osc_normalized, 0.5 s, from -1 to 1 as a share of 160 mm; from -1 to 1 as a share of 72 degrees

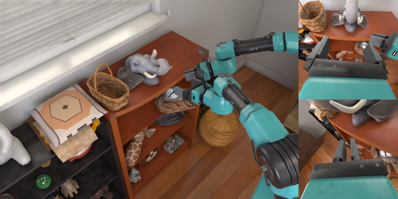R 657 -141 419, 76 57 -33, 54 -82 -19, 15. L 592 -10 487, 95 -19 -26, -23 -96 -16, 94. Camera 237 685 1257, 42 -52 -74, -80 -60 -4

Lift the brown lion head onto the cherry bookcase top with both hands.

[-0.181, -0.101, -0.214, -0.078, 0.074, -0.195, -0.64, -0.185, 0.049, -0.472, 0.125, -0.079, -0.058, -1.00]
